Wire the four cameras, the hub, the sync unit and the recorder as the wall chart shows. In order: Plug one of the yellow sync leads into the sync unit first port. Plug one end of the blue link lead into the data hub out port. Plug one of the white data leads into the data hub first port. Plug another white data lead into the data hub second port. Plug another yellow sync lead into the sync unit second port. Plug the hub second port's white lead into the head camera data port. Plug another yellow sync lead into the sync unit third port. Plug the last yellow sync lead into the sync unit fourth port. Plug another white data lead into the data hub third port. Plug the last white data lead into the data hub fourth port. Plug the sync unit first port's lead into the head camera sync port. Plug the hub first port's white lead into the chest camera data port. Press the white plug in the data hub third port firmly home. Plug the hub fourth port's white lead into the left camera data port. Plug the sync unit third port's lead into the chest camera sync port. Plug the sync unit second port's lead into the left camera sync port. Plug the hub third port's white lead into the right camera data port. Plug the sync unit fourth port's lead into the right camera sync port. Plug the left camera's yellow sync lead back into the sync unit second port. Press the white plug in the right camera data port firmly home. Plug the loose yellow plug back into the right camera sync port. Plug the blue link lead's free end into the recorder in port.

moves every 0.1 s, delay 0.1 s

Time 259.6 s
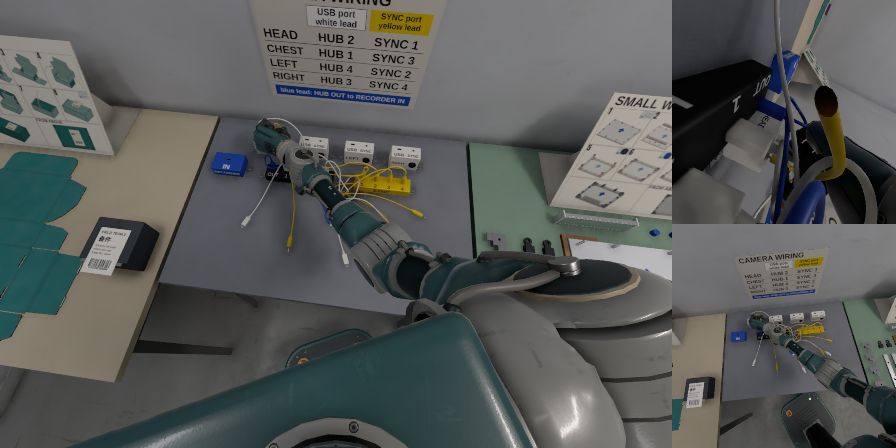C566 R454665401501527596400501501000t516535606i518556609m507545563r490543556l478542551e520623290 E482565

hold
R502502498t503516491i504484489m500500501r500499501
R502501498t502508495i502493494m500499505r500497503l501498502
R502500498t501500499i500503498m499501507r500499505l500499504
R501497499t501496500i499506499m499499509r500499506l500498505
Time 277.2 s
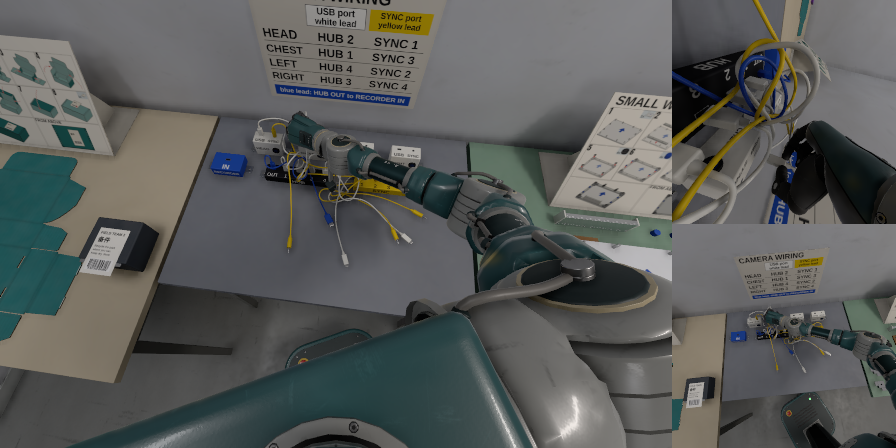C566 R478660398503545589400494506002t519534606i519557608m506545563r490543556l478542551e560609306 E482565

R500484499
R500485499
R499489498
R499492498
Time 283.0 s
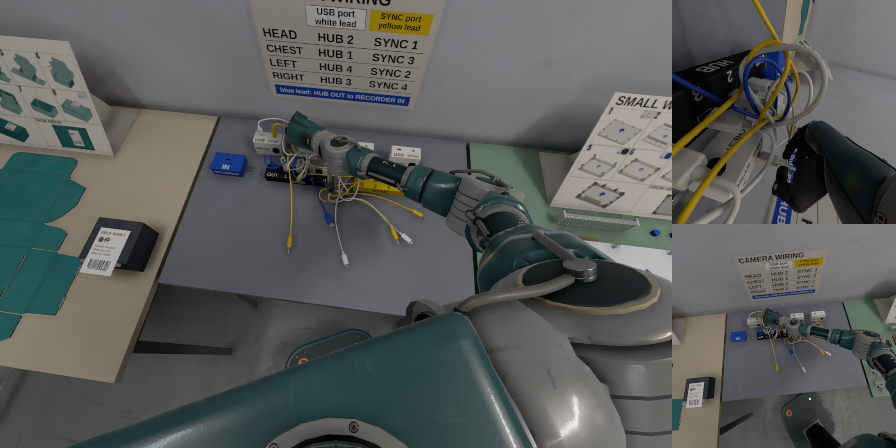C566 R478661398504546589400495507002t518535607i519559608m506543574r490540566l479539560e559609306 E482565

Ri500495500
Rt499501500i500495500
Rt500502500i501495500
Rt500499499i500499499
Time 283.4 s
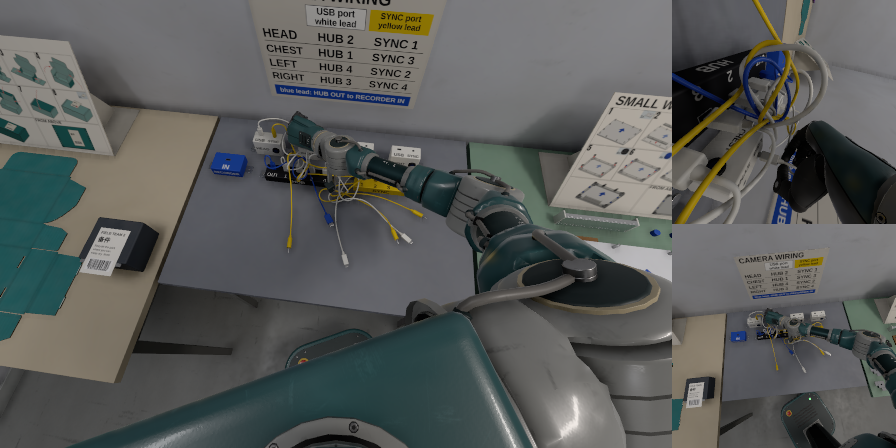C566 R478661398504546589400495507000t517536607i519554609m507543574r490540566l479539560e559609306 E482565

Rt501503497i501496497m500500499r500500499l500500499
Rt501506496i501493496m500500497r500500497l500500497
Rl501500497
Rt500506498m500500497r500500497
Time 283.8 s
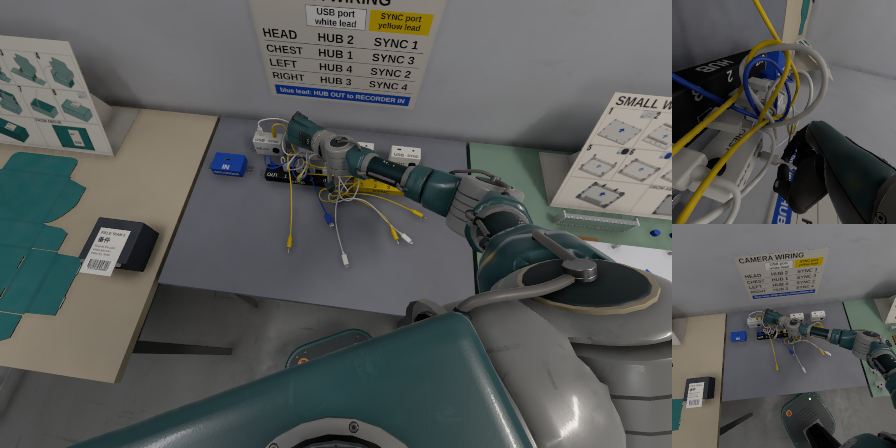C566 R478662398504546589400495507000t518537606i519552607m507543572r490540564l479539558e559609306 E482565

R499500498m500500497r500500497l501501498
Rm500500497l500500498
Rm500500497r500500497l500500498
R500502499m500500497r500500497l500500498
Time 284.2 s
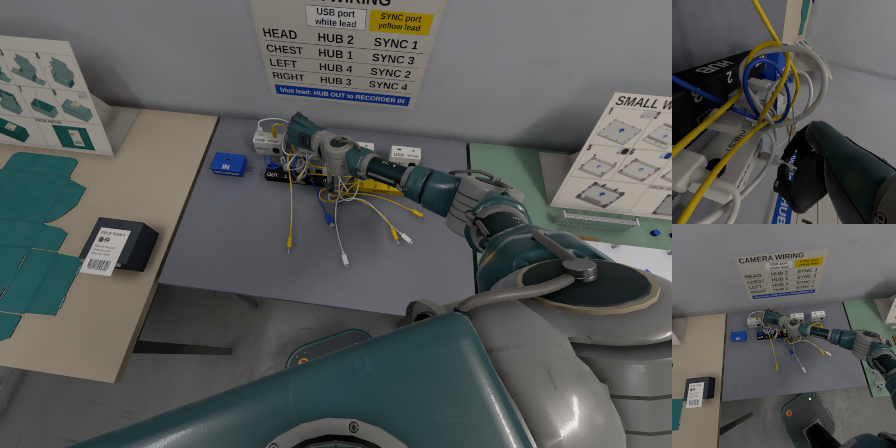C566 R477662398504546589400495507000t518537606i519552608m507543568r490540560l479540555e559609306 E482565

R500505498
R501507498t500507497m500500497r500501498l500501498
R501509498t501507497i501493496l500501498
R502510498t502508496i502492495m500501498r499501498
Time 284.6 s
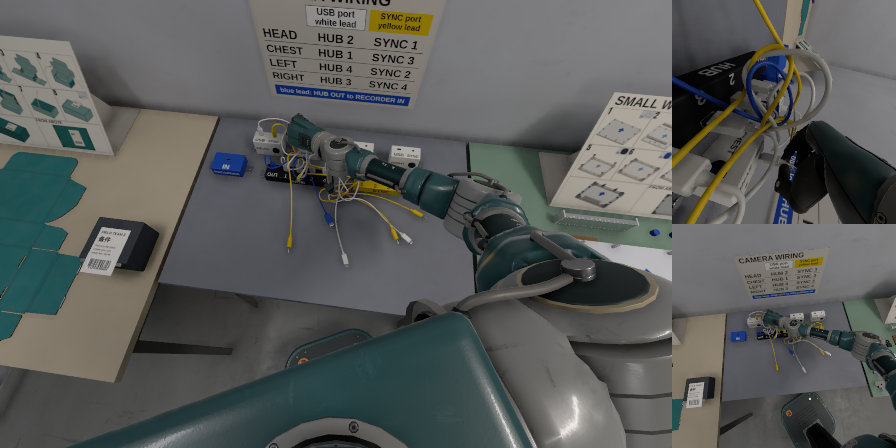C566 R477663398504546589400494507000t516538605i519552608m507544565r491541558l479541552e558610306 E482565

R502511498t502508496i502491495m500501498r499501499l500501499
R503512499t502508497
R503511499t502508497m500501499r500502499
hold
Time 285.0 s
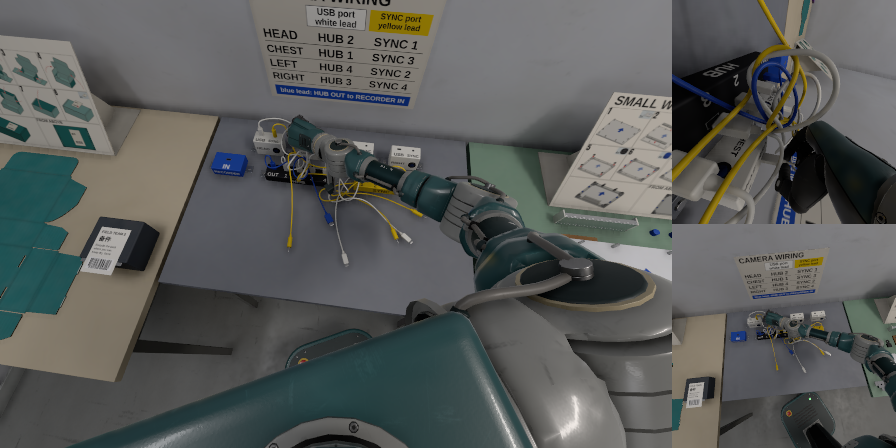C566 R477664399504546589400494507000t516538605i519552607m507545563r490541557l478541551e557611305 E482565

hold
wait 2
R502509498t502504498i501496497m500500502r500499502l500500501
R502507498t501496502i499506500m500499506r500499504l501497503
R502505497t501498502i499505501m500497508r500497507l501498507
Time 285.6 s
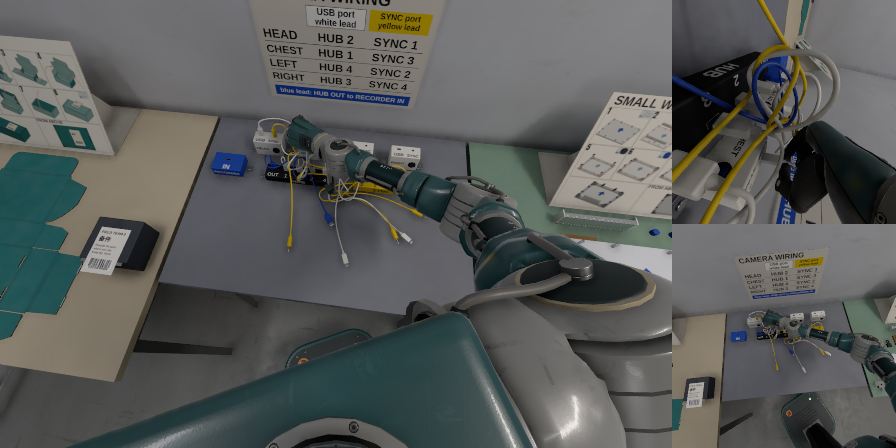C566 R477664399504546589400494507000t517539604i519553607m507545564r490542557l478541552e557611305 E482565

R501502497t501491502i499510501m499499508r500498507
R500497497t501486501i498515500r500499505l500500504
R500492498t500479499i498520499m500501503l500500502
R500491498t498484502i497518502m500500502r500500502
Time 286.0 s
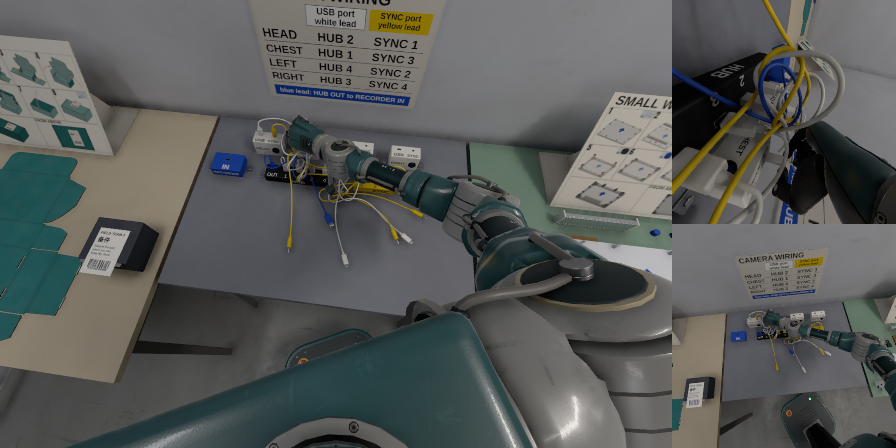C566 R478664397504546588400495507014t517527607i517568607m506544572r490540565l479539558e559610305 E482565

R500492498t497486508i498511507l500500501
R499493498t498492508i499504507
R499494498i500503506
R499495497t499498502
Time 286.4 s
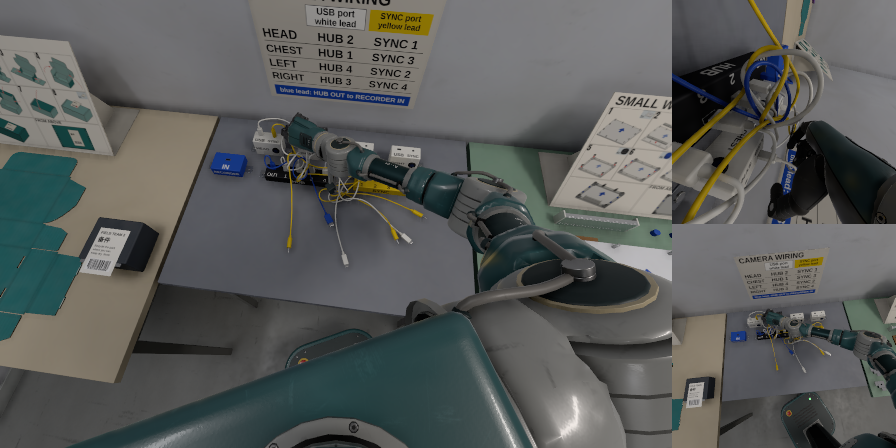C566 R478661397504546589400495507037t515511613i515582613m506543574r490540566l479539559e560609306 E482565

R499496496t500499501
R499496495
R499496495
R499495494e504495503
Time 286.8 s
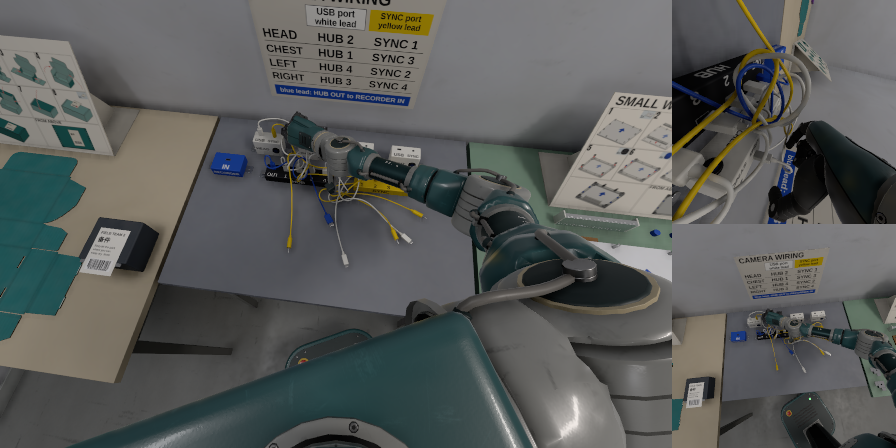C566 R478660396504546589400495507040t515509615i515584616m506543574r490540566l479539560e562608306 E482565

R499496493
R499495493
R499495491
R499493489
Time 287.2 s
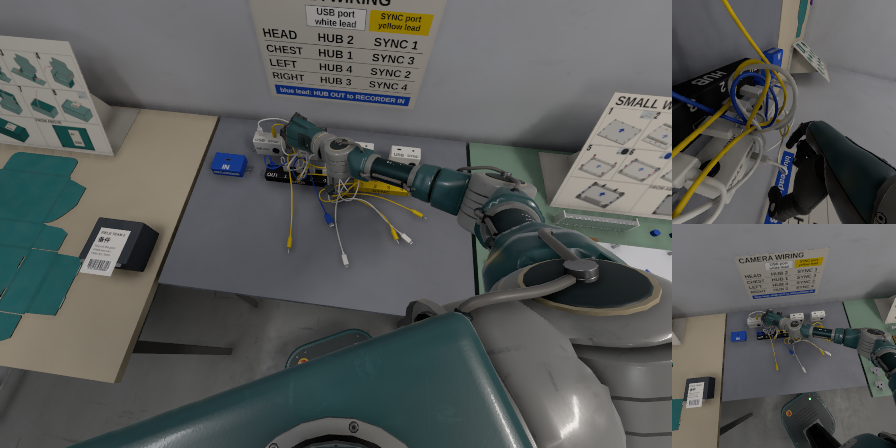C566 R478658393504546589400495508040t515509615i515584616m506543574r490540566l479539560e564606306 E482565

R498492486
R498490485
R500488484499500499500
R502487483496500499500
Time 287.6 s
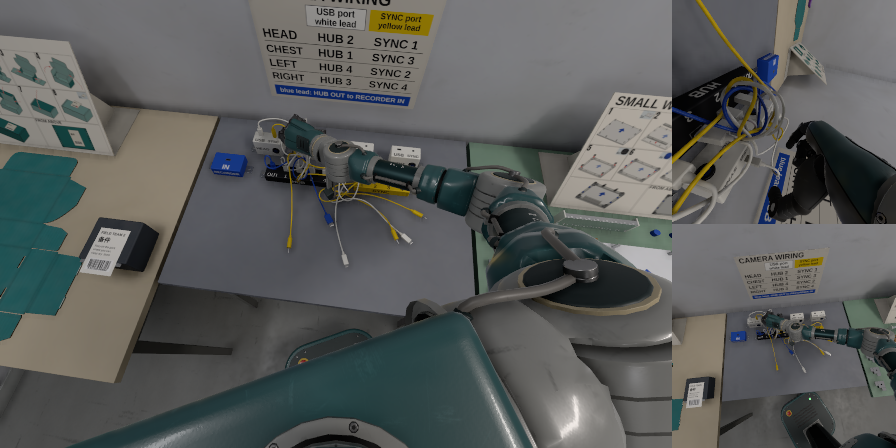C566 R477655388504546589400495507040t515509615i515584616m506543574r490540566l479539560e568605306 E482565

R506486484493500498500
R509486486489501497500
R513484489486501496500
R515483490483501495500
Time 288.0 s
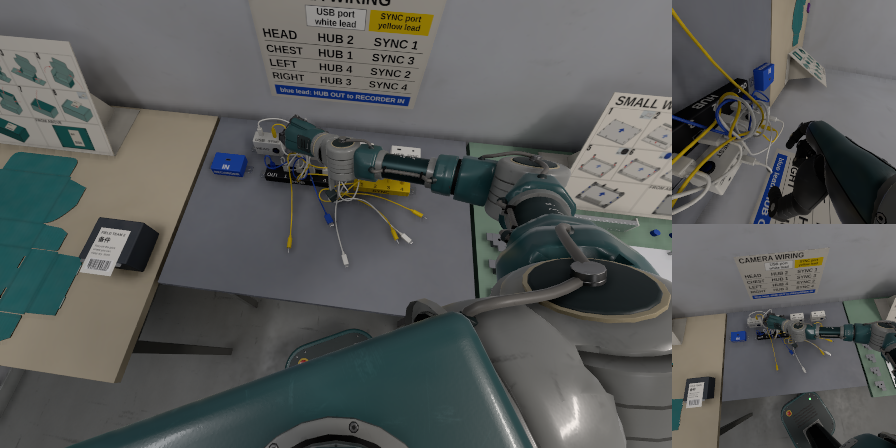C566 R480649382507556583400499509040t515509615i515584616m506543574r490540566l479539560e574594312 E482565

R518481491482502495500
R518479491481502495500
R518480491481503495500
R518483491481503495500
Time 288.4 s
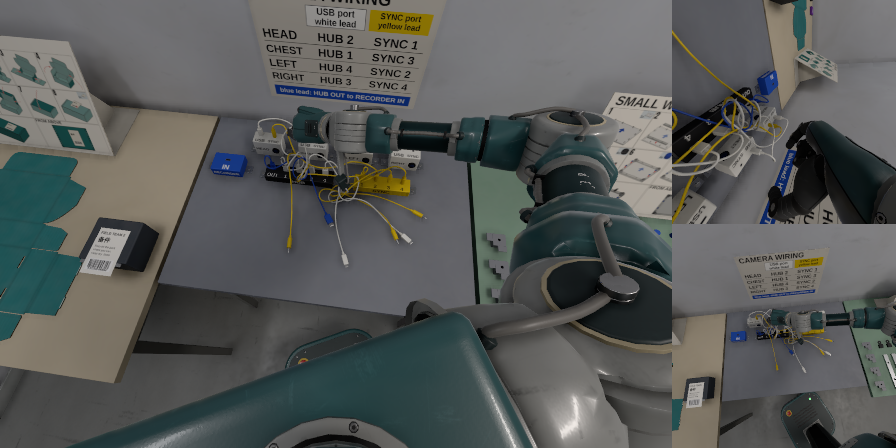C566 R487644379512572568401507510040t515509615i515584616m506543574r490540566l479539560e578581316 E482565

R518488491481504495500
R517492492482504496500
R514497493485504497500
R510501494488503497500
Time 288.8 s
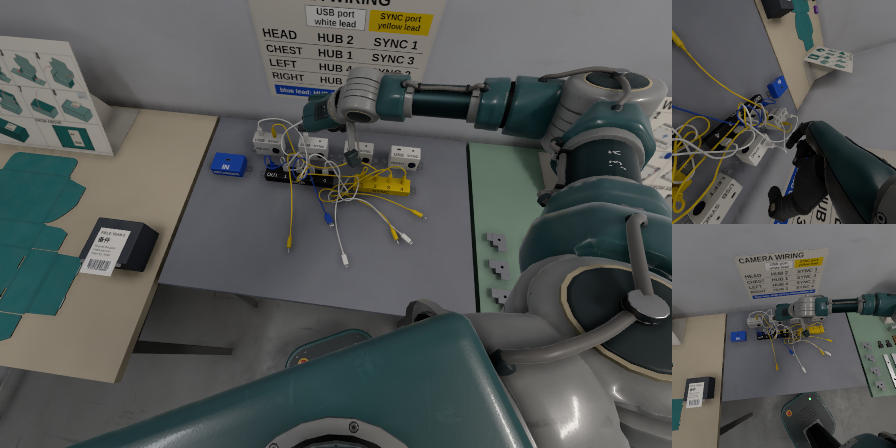C566 R495639375520586547402516512040t515509615i515584616m506543574r490540566l479539560e581570319 E482565

R506502495492502498500
R503501497495501499500e499495502
hold
R500500498
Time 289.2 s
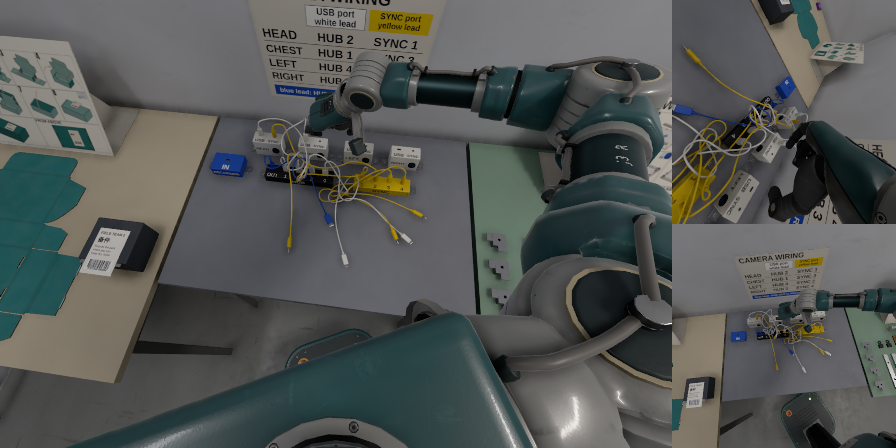C566 R499640372524591535403520513040t515509615i515584616m506543574r490540566l479539560e581568319 E482565

hold
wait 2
Rt505502501i500503501m500500501
Rt529517502i501515501m500499515r500500505l500500501
Rt550538493i504540494m498528545r498507532l499500516
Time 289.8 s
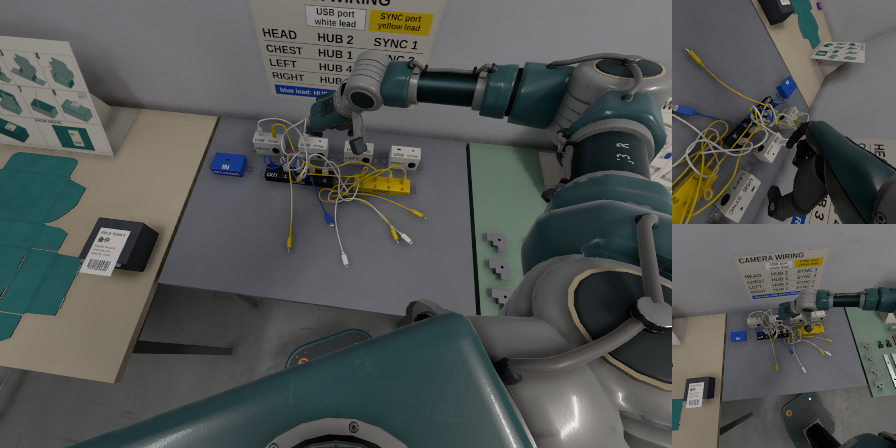C566 R499640372524591534403521513040t518510616i515586617m506543575r490540566l479539560e581567320 E482565

Rt551558478i507548486m497581544r494547553l493522540
Rt526567464i508536484m499602515r490592534l482565536
Rt496560463i508516489m501577487r491593500l482580509
Rt482538476i505509492m501533482r499559478l485559486
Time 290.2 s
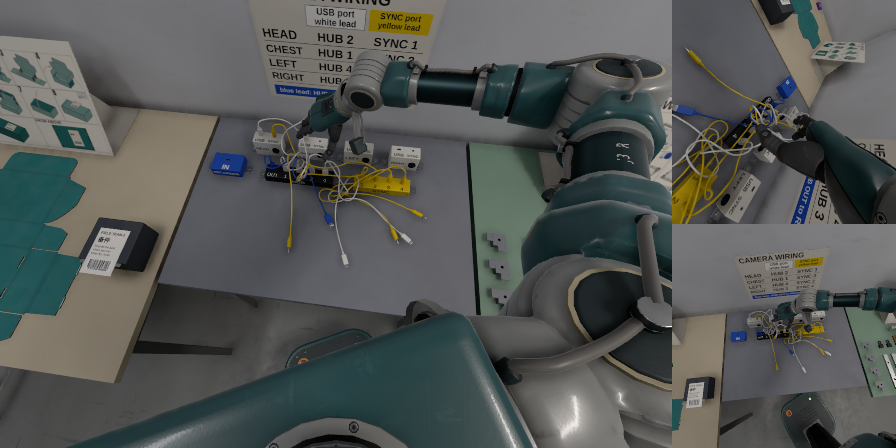C566 R499640372524591534403521513043t576576590i523636604m504631620r481606621l467580605e581567320 E482565

Rt487515491i503504496m500507494
Rt492499506i502495505m500481511r503496503l498504496
Rt492489514i502485513m500424514r504452521l502482512
Rt484483517i502474519m501397476r507406500l513437512
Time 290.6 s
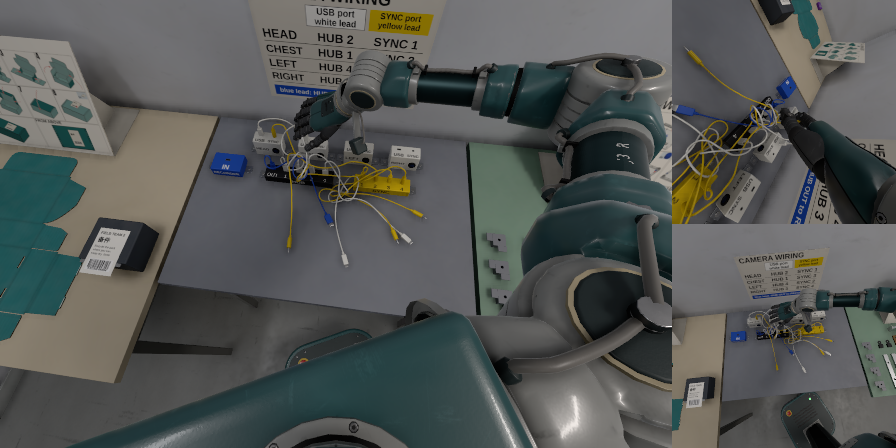C566 R499640372524591534403521513015t557597581i528635605m504619623r483627611l459616591e581567320 E482565

Rt476482513m501421442r507409453l519420478
Rr505446442l514441454
Rt489494503i500492504l508480458
Rt497498500m500500493r500500490l503500482
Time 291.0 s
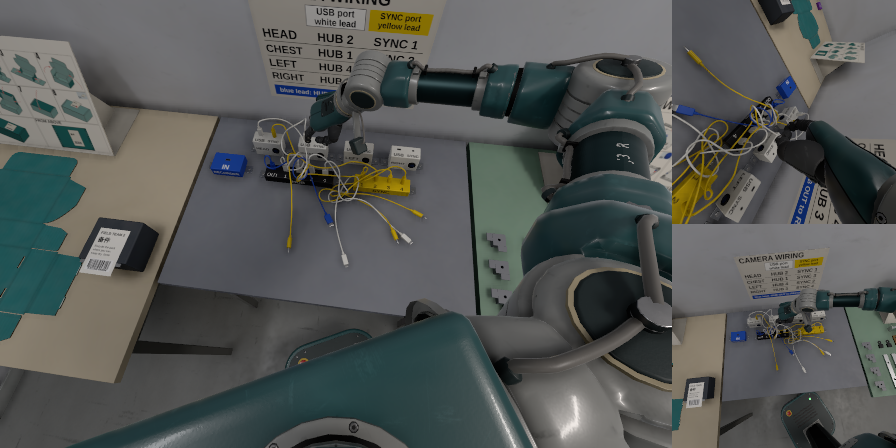C566 R499640372524591534403521513000t534580594i529613620m505540566r490536565l477536560e581567320 E482565

Rt499498500r500501494l501501495
R500501499m500500499
R500504500499500500500r500501497
R501510500498501500500
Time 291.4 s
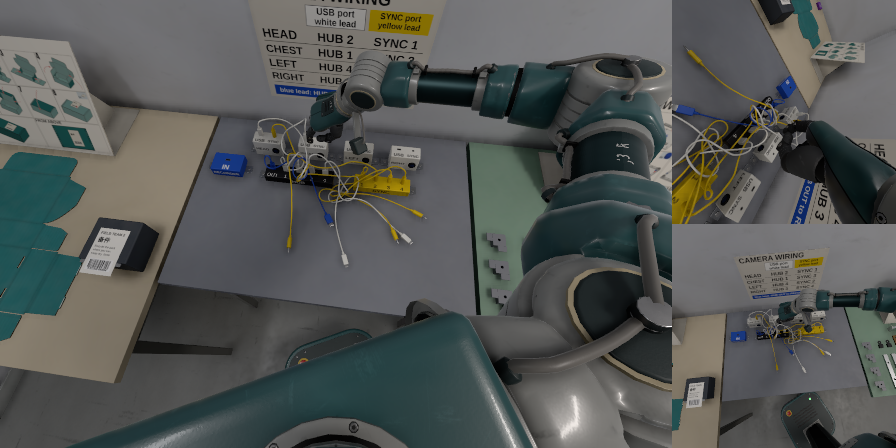C566 R499640372524591534403521513000t533579594i529610621m505540564r490537559l478537555e581567320 E482565

R502518501496502500500
R503523502495502500500
R504525503495501501500
R503524502496501501500
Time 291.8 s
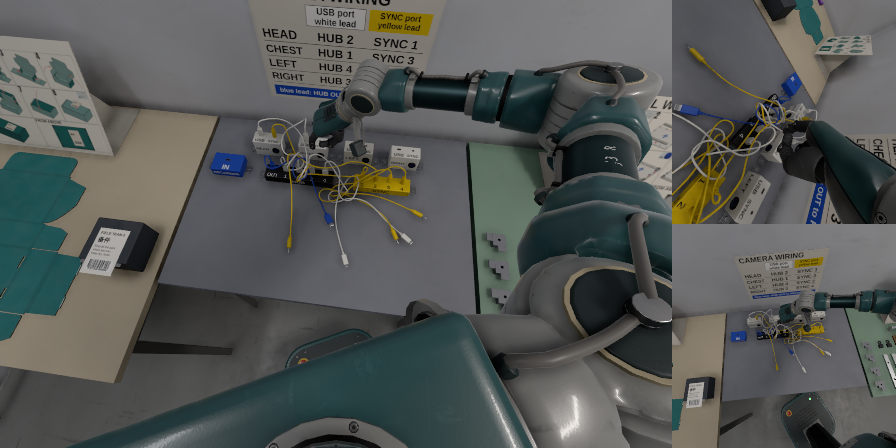C566 R501649374524593527403521513000t533578594i529610621m505540564r490537559l478537555e579571320 E482565

R501521500
R500517499499500500500
R499515499
R499514499
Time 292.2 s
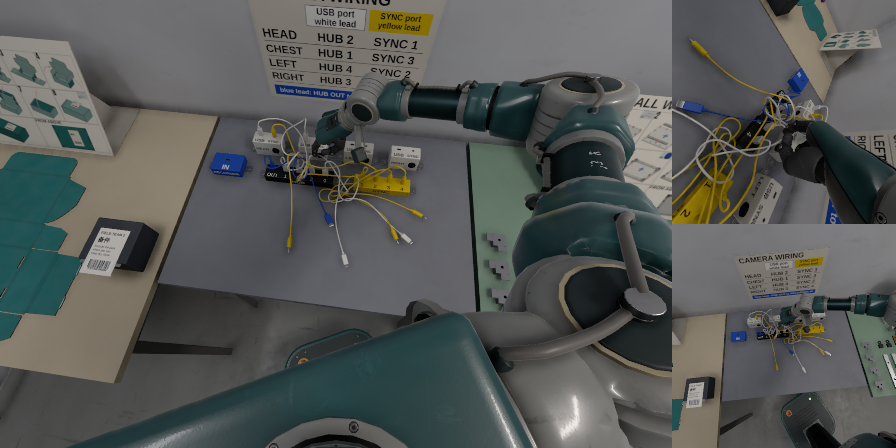C566 R501657374524594525403521513000t533578594i529610621m505540564r490537559l478537555e577574320 E482565

R498513499
R499510498
R499507498
R499503499
